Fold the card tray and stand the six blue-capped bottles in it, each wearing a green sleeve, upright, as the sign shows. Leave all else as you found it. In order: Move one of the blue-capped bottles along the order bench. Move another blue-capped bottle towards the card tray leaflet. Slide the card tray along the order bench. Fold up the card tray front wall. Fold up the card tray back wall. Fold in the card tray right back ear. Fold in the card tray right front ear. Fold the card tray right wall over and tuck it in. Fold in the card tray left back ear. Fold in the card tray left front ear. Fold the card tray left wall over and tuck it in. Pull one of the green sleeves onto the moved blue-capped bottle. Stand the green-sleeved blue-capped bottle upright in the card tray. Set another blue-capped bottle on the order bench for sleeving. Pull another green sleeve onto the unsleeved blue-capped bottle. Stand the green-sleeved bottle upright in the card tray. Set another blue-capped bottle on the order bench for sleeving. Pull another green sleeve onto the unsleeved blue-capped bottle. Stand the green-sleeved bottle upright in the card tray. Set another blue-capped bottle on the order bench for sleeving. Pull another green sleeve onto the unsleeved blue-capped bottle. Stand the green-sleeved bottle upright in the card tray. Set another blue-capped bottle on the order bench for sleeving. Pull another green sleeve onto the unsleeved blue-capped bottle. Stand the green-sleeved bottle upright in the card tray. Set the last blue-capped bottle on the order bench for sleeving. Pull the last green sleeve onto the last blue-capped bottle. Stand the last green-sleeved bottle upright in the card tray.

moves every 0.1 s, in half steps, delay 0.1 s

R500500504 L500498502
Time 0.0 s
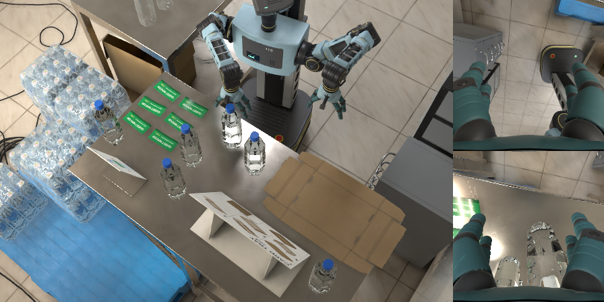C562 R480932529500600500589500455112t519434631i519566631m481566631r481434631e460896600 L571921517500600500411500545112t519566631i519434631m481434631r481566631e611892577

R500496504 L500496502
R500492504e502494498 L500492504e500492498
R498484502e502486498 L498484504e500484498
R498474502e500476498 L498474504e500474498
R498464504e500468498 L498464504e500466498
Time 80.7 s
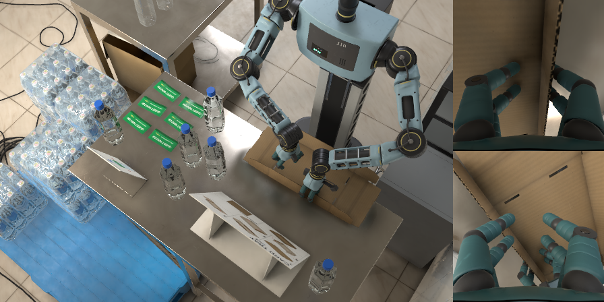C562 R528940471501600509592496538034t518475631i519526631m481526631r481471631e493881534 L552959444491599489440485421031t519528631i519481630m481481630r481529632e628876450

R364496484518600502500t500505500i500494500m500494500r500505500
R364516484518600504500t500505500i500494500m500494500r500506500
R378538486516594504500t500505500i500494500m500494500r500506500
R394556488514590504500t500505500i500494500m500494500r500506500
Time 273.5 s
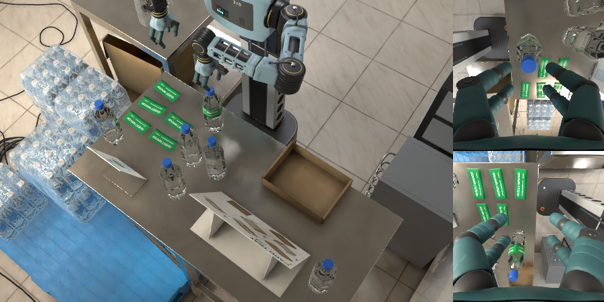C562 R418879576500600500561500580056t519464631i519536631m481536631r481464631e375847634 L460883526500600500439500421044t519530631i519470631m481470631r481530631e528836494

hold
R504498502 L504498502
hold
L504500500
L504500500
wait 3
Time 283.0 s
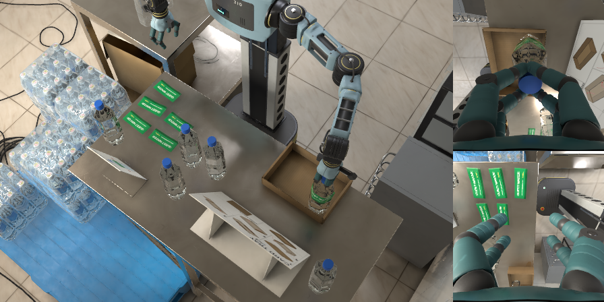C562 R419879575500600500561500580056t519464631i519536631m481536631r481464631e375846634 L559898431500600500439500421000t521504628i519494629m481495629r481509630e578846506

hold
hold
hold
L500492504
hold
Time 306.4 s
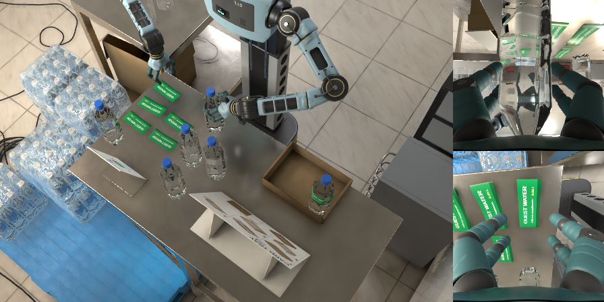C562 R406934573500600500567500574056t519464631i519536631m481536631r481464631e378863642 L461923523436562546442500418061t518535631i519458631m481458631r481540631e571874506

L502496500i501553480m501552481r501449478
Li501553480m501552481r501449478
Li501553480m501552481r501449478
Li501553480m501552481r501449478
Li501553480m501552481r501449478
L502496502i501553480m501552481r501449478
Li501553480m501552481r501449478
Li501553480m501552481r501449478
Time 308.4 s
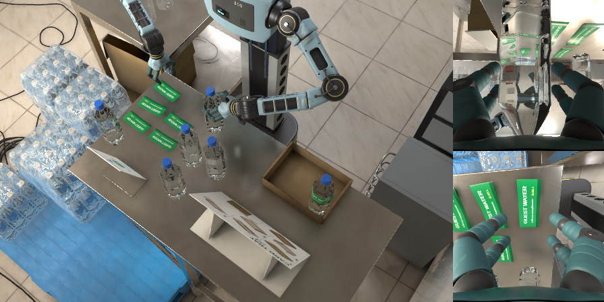C562 R406934573500600500567500574056t519464631i519536631m481536631r481464631e378863642 L461923523436562546442500418070t519540631i519454631m481454631r481544631e571873506

Li500495500m500493500r500507500
Lt500502500m500501500
Lm500504500
hold
hold
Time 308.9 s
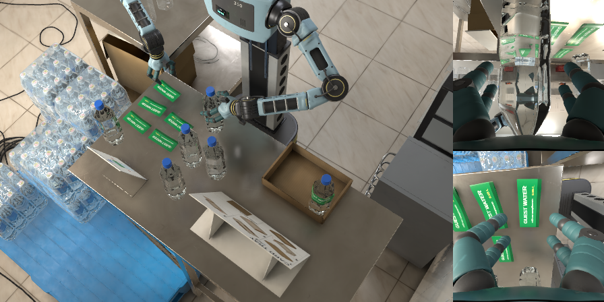C562 R406934573500600500567500574056t519464631i519536631m481536631r481464631e378863642 L461923523436562546442500418095t519556631i519445632m481445631r481555632e571874506

hold
hold
L502500500
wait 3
L526500484
L550500468
L570496454
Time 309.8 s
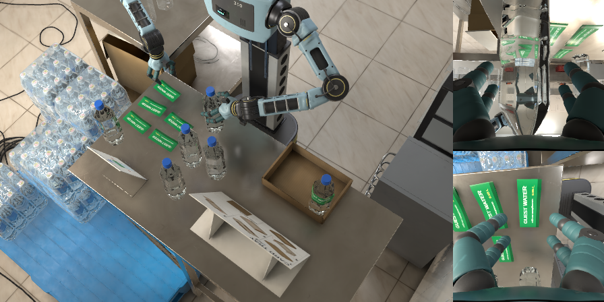C562 R406934573500600500567500574056t519464631i519536631m481536631r481464631e378863642 L463923522436562546442500418095t519556631i519445632m481445631r481555632e571873506

L574488450t500494500i500504500m500506500r500495500
L554458464492502490500t500488500i500511500m500512500r500489500
L530426482484504478500t500488500m500512500
L504388500474506466500t500489500i500510500m500512500r500490500
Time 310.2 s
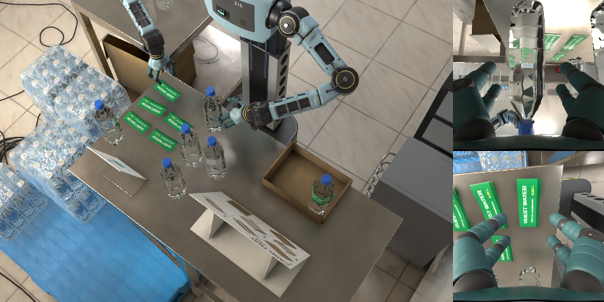C562 R406934573500600500567500574056t519464631i519536631m481536631r481464631e378863642 L473920515437564545442500419080t519547631i519451632m481452631r481549632e579866508

L488362510466504456500t500488500i500510500m500512500r500490500
L478348518460504450500t500488500i500510500m500512500r500490500
L472344520458502448500t500488500i500511500m500512500r500489500
L468354522460502452500t500489500i500511500m500512500r500489500
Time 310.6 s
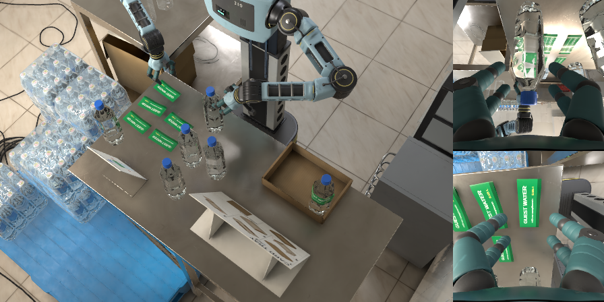C562 R406934573500600500567500574056t519464631i519536631m481536631r481464631e378863642 L472901516455582535439501420054t519533631i519462632m481466631r481538632e575862504

L468374524464502458500t500495500i500512500m500505500r500488500
L476414520474502470500t500495500i500506500m500506500r500494500
L486450514i500506500r500494500
Lt500496499i500505498m500506499r500495498
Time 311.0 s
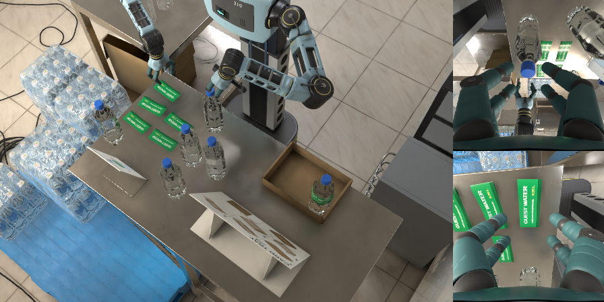C562 R406934573500600500567500574056t519464631i519536631m481536631r481464631e378863642 L467883519474594521439500421035t519524631i519473632m481474631r481527632e553861494

Lt500492498i500512497m500512497r500488497
Lt500501500i500502500m500501500r500498500
Lt500503501m500497501
R502504500 Lm500495501r500504501
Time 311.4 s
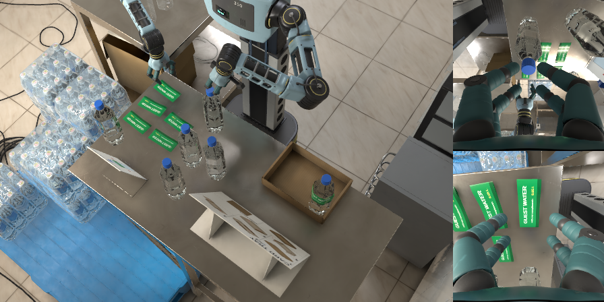C562 R406934573500600500567500574056t519464631i519536631m481536631r481464631e378863642 L467881519476595519439500421024t519520631i519480630m481481630r481520630e549859493

R502532500
R506562500 Li500499500
R508586500
R508596500
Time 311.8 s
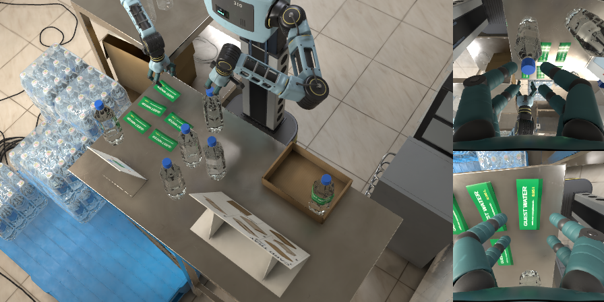C562 R406939573500600500567500574056t519464631i519536631m481536631r481464631e378864641 L467881519476595519439500421030t519523631i519477631m481477631r481523631e548859493

R506596500
R504590502
R504570502
R502552504
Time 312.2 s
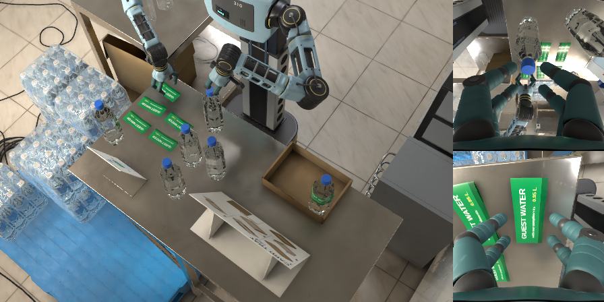C562 R407954573500600501567499574056t519464631i519536631m481536631r481464631e379870638 L467881519476595519439500421030t519523631i519477631m481477631r481523631e548859493

R502536502
R502528502i500499500m500499500r500501500
Rt500502500i500496500m500496500r500504500
Rt500503500i500497500m500497500r500503500
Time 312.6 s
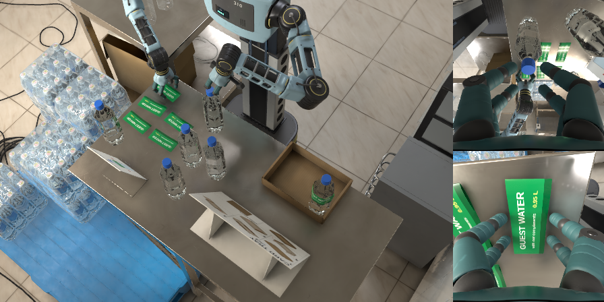C562 R407960573500600500567500574056t519464631i519536631m481536631r481465631e380873637 L467881519476595519439500421030t519523631i519477631m481477631r481523631e548859493

Ri500497500m500496500r500504500
R504500504500498500500t500501500i500499500m500499500r500501500
R518500520500492500500
R530500538500484500500r500499500
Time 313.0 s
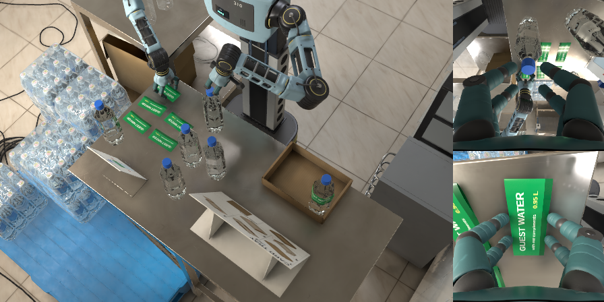C562 R407961573500600500567500575050t519467631i519533631m481533631r481468631e381874637 L467881519476595519439500421030t519523631i519477631m481477631r481523631e548859493

R534500542
R528500536500496500500
R518500522500530500500m500501500
R510500512500566500500
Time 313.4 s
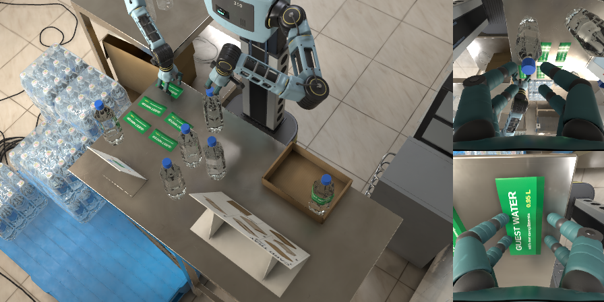C562 R412961579500600500564500576050t519467631i519533631m481532631r481467631e381873641 L467881519476595519439500421030t519523631i519477631m481477631r481523631e548859493

R504500506500596500500
R502500502500610500500
R502500502500616500500
R500500502500616500500e504508504
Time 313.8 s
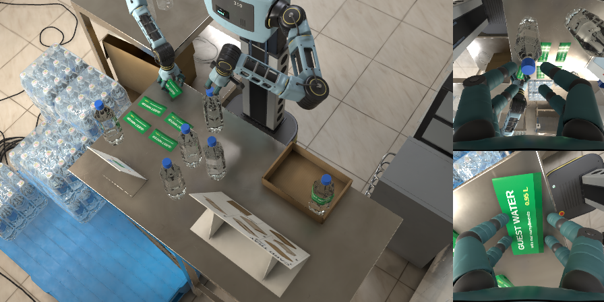C562 R412961579500600500592500540050t519467631i519533631m481533631r481467631e382874642 L467881519476595519439500421030t519523631i519477631m481477631r481523631e548859493

R500500502500618500500
R500500502500618500500
R502500500500618500500
R504500498500612500500
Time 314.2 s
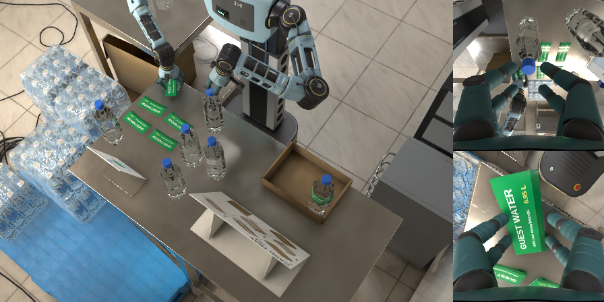C562 R412961579500600500598500479050t519467631i519533631m481533631r481467631e382876643 L467881519476595519439500421030t519523631i519477631m481477631r481523631e548859493

R518500488500582500500
R532500478500548500500
R546500466
R554500462
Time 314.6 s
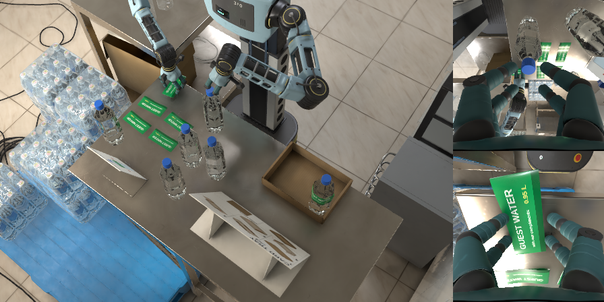C562 R415961577500600500580500440050t519467631i519533631m481533631r481467631e384879643 L467881519476595519439500421030t519523631i519477631m481477631r481523631e548859493

R556500458
R556500458
R556500458
R556500460
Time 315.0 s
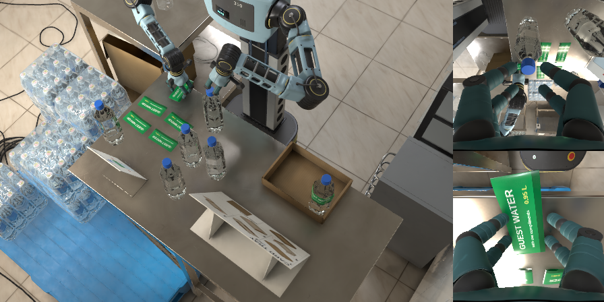C562 R424961570500600500579500439050t519467631i519533631m481533631r481466631e387886633 L467881519476595519439500421030t519523631i519477631m481477631r481523631e548859493

R556500460r500501500
R552500462
R540500472
R524496484t500498500i500503500m500504500r500498499
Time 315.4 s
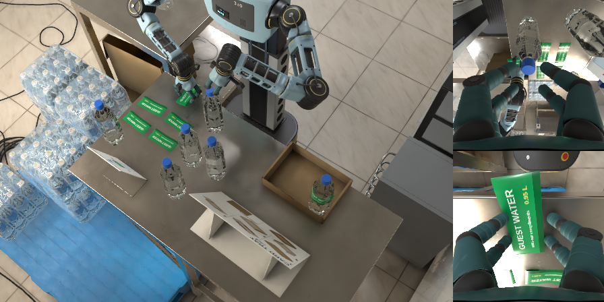C562 R432961564500600500579501439050t519467631i519533631m481532631r481467631e390890626 L467881519476595519439500421030t519523631i519477631m481477631r481523631e548859493

R510478494r500498499
R504458500i500502500r500498500
R500442502m500501500e484478496
R500436504500494500500t500505500i500495500m500495500r500505500
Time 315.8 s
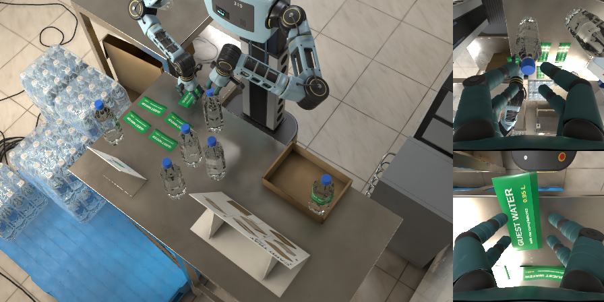C562 R433956563500600500579500439054t519465631i519535631m481536631r481465631e390889625 L467881519476595519439500421030t519523631i519477631m481477631r481523631e548859493

R506442510500456500500r500505500
R514450516500414500500t500505500i500495500m500495500r500505500
R520458524500380500500t500501500i500499500m500499500r500501500
R520462528500362500500t500502500i500497500m500497500r500503500
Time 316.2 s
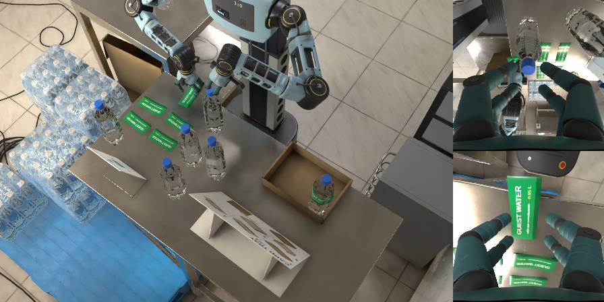C562 R435949564500600500592500461044t519470631i519530631m481531631r481469631e388886624 L467881519476595519439500421030t519523631i519477631m481477631r481523631e548859493

R520462528502356500500t500502500m500497500
R522462528502354500500i500497500m500496500r500503500
R522462528502354500500t500500501i500499500m500499500r500500501
R520466528500360500500t500502500i500497500m500497500r500503500
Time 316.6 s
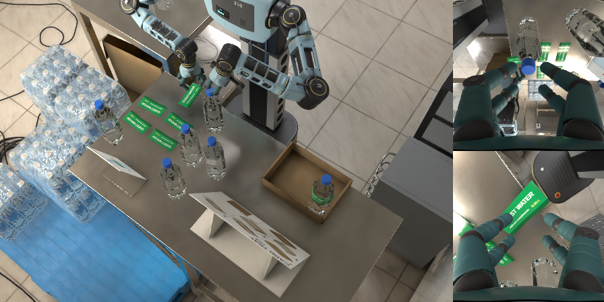C562 R438942569500600500590500544041t519471631i519528631m481528631r481472631e384879622 L467881519476595519439500421030t519523631i519477631m481477631r481523631e548859493

R516474522500396500500t500501500i500500501m500499500r500501500
Ri500501500m500500501
Ri500501500m500501500r500499500
hold
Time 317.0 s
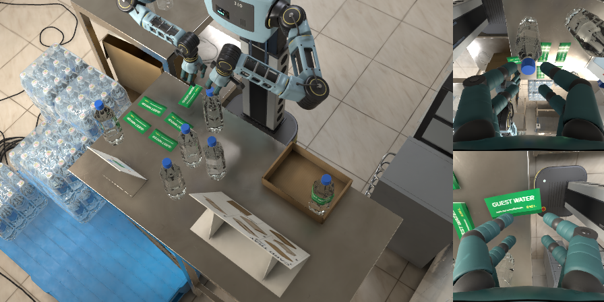C562 R440939571500600499562500579040t519472631i519528631m481528631r481473631e382876621 L467881519476595519439500421030t519523631i519477631m481477631r481523631e548859493

hold
hold
R504516520480494516500t500505500i500495500m500495500r500505500
R508532538458490530500
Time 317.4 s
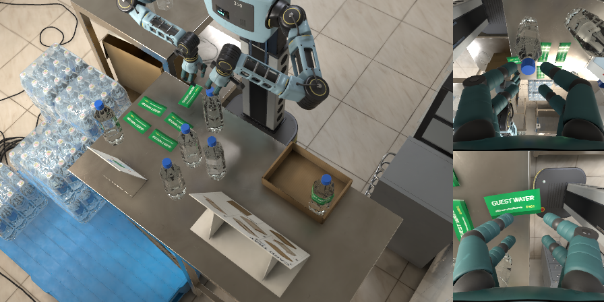C562 R440939571500600499561500579039t519473631i519528631m481528631r481472631e382876621 L467881519476595519439500421030t519523631i519477631m481477631r481523631e548859493

R514544554440486542500t500505500i500495500m500495500r500505500
R520548560430484546500t500505500i500495500m500495500r500505500
R522546560428484546500t500501500i500498500m500498500r500502500
R522546556426484546500t500502499i500496499m500496499r500504499
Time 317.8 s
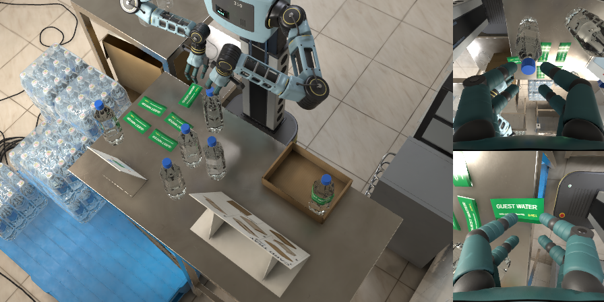C562 R440946578480593470551536578026t519479631i519522631m481522631r481478631e384880627 L467881519476595519439500421030t519523631i519477631m481477631r481523631e549859493

R520544546428488544500t500502499e552568552
R516544532430492542500i500497499m500497499r500503499e560570556
R514542522432496538500t500502500e568570558
R512542518434498538500t500498501i500501501m500501501r500499501e574566554
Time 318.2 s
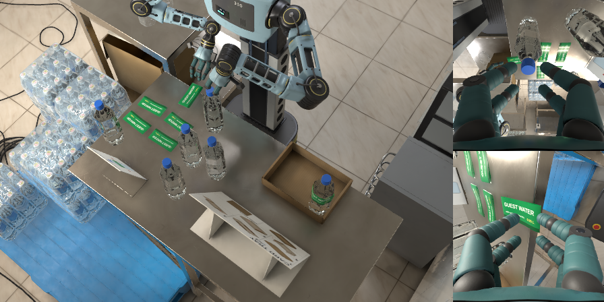C562 R442954583462566435533575557021t519481630i519518630m481519630r481482630e393893637 L467881519476595519439500421030t519523631i519477631m481477631r481523631e548859493

R512544516434498538500t500500501i500498500m500498500r500501500e580562548
R510546514434498538500t500499501i500501501m500501501r500498501e588560542
R510546512436498536500t500501500r500500501e594558534
R508544512440498534500e596554524
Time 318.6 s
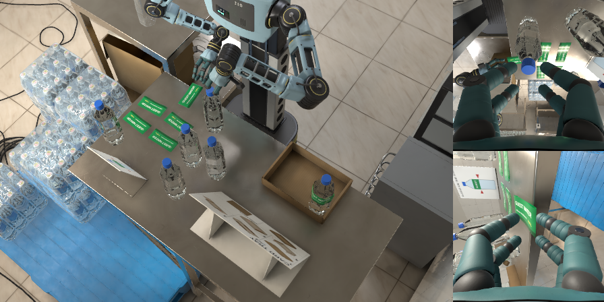C562 R443959584453536419518593531022t519481631i519518631m481518631r481481631e403900642 L467881519476595519439500421030t519523631i519477631m481477631r481523631e548859493

R506532510456498526500e576538516
R504518506
R498508494
R488502480e500500502
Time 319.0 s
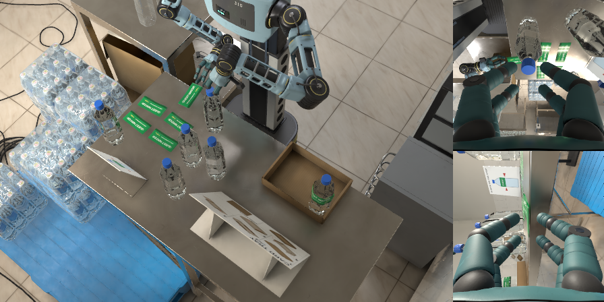C562 R443963585450509414504600508022t519481631i519519631m481519631r481481632e415907645 L467881519476595519439500421030t519523631i519477631m481477631r481523631e548859493

R482502470
R480500468t500505500i500495500m500495500r500506500
R486500476
Rt500505500i500495500m500495500r500506500
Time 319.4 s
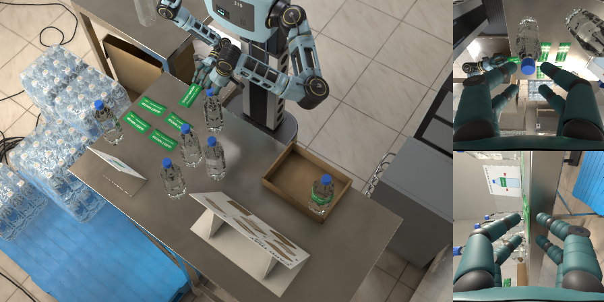C562 R441963581450509414504600508018t519484631i519517631m481517631r481483632e415907645 L467881519476595519439500421030t519523631i519477631m481477631r481523631e548859493

Rt500505500i500495500m500495500r500506500
Rt500505500i500495500m500495500r500506500
Rt500505500i500495500m500495500r500506500
Rt500505500i500495500m500495500r500506500
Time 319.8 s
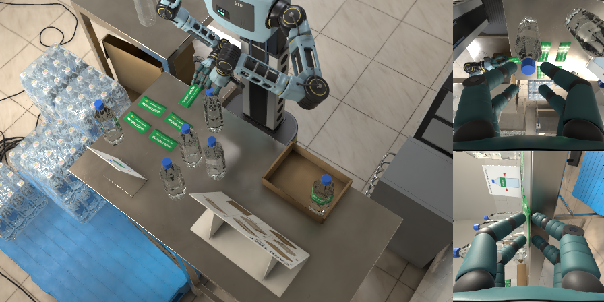C562 R440963579450509414504600508006t519490631i519511631m481512631r481490632e414907644 L467881519476595519439500421030t519523631i519477631m481477631r481523631e548859493

Rt500505500i500495500m500495500
Rt500505500i500495500m500495500r500506500
Rt500506500i500494500m500494500r500507499
Rt500507499i500493499m500493499
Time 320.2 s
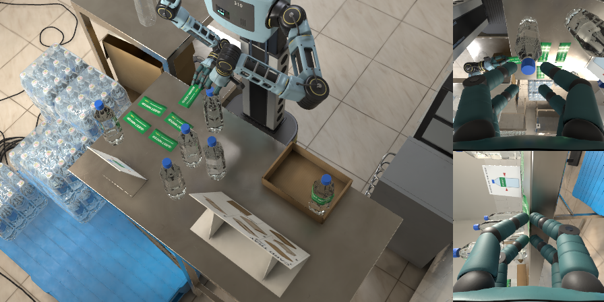C562 R440963579450509414504600508000t519493633i519509633m481509633r481494633e414907644 L467881519476595519439500421030t519523631i519477631m481477631r481523631e548859493

Rt500503498i500496498r500505498
Rt500507497i500491496m500491496r500510496
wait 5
R500500504
hold
hold
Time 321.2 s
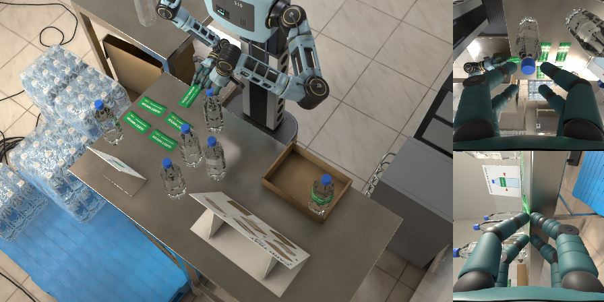C562 R440964580451509414504600508000t519494633i519509633m481509633r481494634e414907644 L467881519476595519439500421030t519523631i519477631m481477631r481523631e548859493

hold
hold
hold
hold
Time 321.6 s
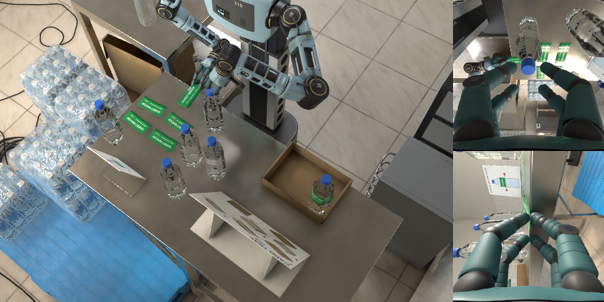C562 R440964580450509414504600508000t519494633i519509633m481509633r481493634e414907645 L467881519476595519439500421030t519523631i519477631m481477631r481523631e548859493

hold
hold
hold
hold
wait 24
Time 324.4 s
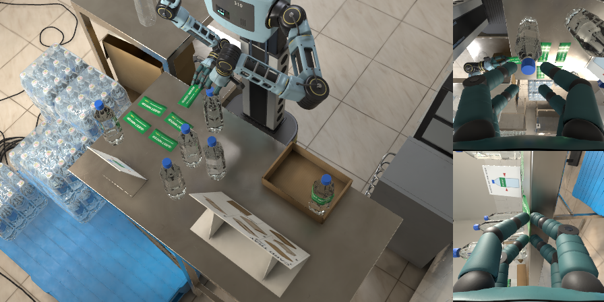C562 R440964580450509414504600508000t519494633i519509633m481509633r481493634e414907645 L467881519476595519439500421030t519523631i519477631m481477631r481523631e548859493

hold
hold
hold
hold
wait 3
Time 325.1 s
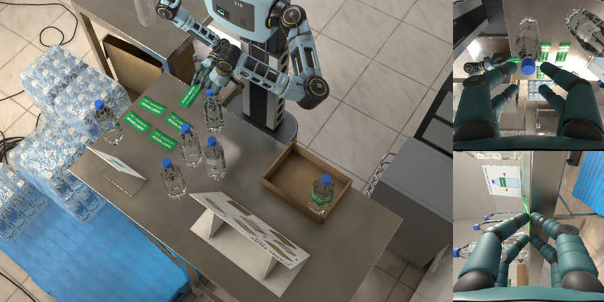C562 R440964580450509414504600508000t519494633i519509633m481509633r481493634e414907645 L467881519476595519439500421030t519523631i519477631m481477631r481523631e548859493

hold
hold
R500490500508500496500 L504506502508500512500t500495500i500505500m500505500r500495500
R500480500516500490500 L506512500518500522500t500494500
R500470500522500486500 L510518498526500532500t500494500i500505500m500505500r500495500
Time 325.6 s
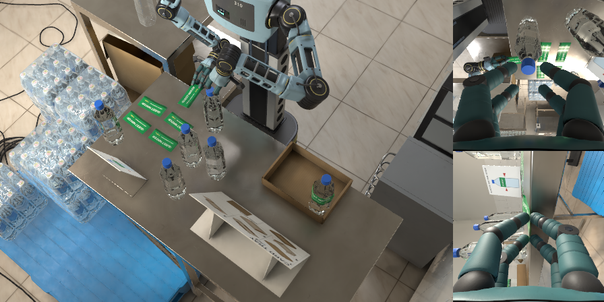C562 R440963580450510414505600509000t519494633i519509633m481509633r481493634e414907645 L467881519475595520439500421028t519522631i519478631m481478631r481522631e549860493

R500466500528500484500 L512518496528500536500t500494500i500505500m500505500r500495500
R496456492536500478500 L512518494528500536500t500494500i500505500m500505500r500495500
R490448486544500474500 L510518494528498536500t500494500i500505500m500505500r500495500
R488440480552500468500 L510520494530498536500t500494500i500505500m500505500r500495500
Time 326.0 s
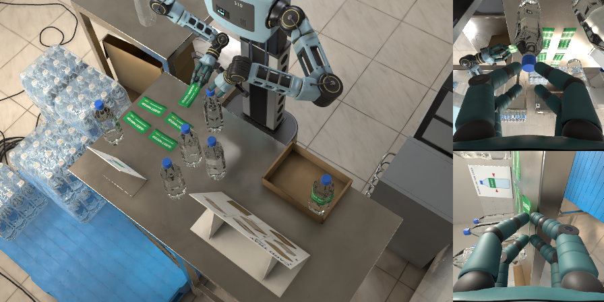C562 R440959579452526417513596523000t519494633i519509633m481509633r481494633e407902648 L468884519459585532438500421014t519514631i519484631m481484631r481516631e562862497

R486436476556500466500 L510520494530498538500t500494500i500505500m500505500r500495500
R484434470558498466500e442448496 L510520494530500538500t500494500i500505500m500505500r500495500
R480432462558498464500 L510520496528500538500i500505500m500505500r500495500
R478432458558498464500 L510520494528498536500i500505500m500505500r500495500
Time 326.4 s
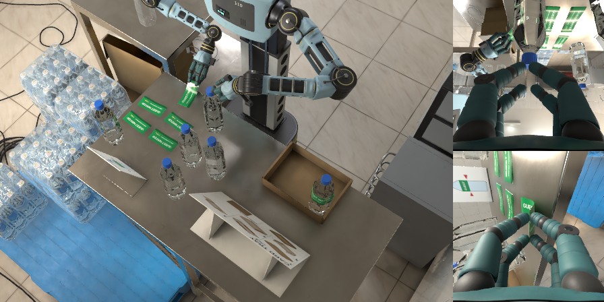C562 R437951576458557430529582550000t519495633i519510633m481509633r481494633e398894651 L469887518444570544438500421001t519507632i519490631m481490631r481510631e575861503

R478434456558498464500 L510520494528498536500i500503500m500503500r500497500
R478440456556498466500 L510520494528498536500t500490495i500513493m500512494r500488494
R480448460554498468500 L510520494528498536500t500495498i500506497m500505498r500495498
R480454460552500468500 L508514496520498526500m500504498r500496498
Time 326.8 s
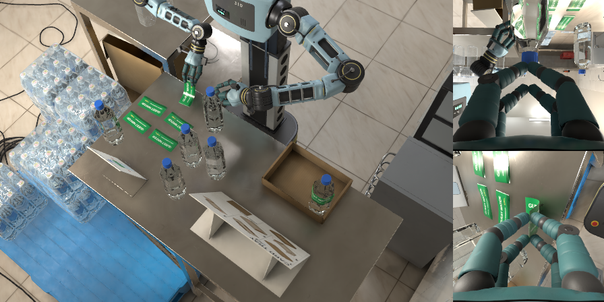C562 R434942570472583451541556572000t519495633i519510633m481510633r481494633e391888644 L470890517432550553438500421000t519505631i519493632m481494631r481506631e581859508

R480458462552500470500 L504510498
R480458464548500472500 Li500506498
R480458468546500474500 Lt500497498i500505498
R482460470542500474500
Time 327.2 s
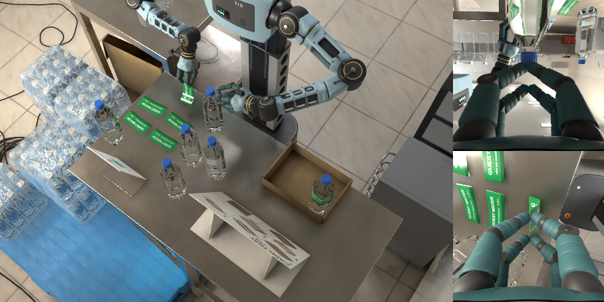C562 R431936564486596476547528584000t519495632i519510633m481510633r481494633e387886633 L471892516427537557439500421000t519505631i519492631m481494631r481507631e583859510

R484462474538502476500
R490472482528502482500
hold
Lm500503498
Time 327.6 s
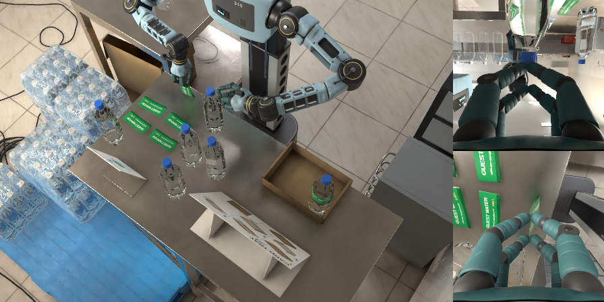C562 R429930560498600497550504587000t519495632i519510633m481510633r481494633e387885624 L471892516426537557439500421000t519505631i519492631m481494631r481507631e583859510

hold
R500498502 Lt500497499
hold
Lt500498499i500504498
